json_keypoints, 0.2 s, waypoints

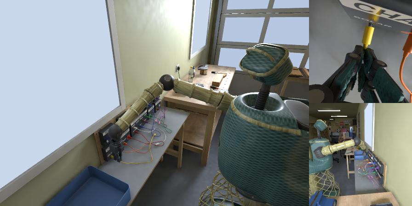R 828 125 64, 8 -1 -100, -22 -97 -1, 4. Base. Camera 324 844 942, 27 -84 -48, -96 -29 -2
{"arm": {"points": [818.0, 126.4, 183.6, 830.6, 136.7, 64.1, 825.1, 113.1, 64.0]}, "base": [0.0, 0.0, 0.000]}

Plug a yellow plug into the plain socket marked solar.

{"arm": {"points": [826.5, 124.4, 181.8, 837.0, 132.6, 62.1, 832.5, 113.1, 62.0]}, "base": [0.1, 0.0, 0.000]}
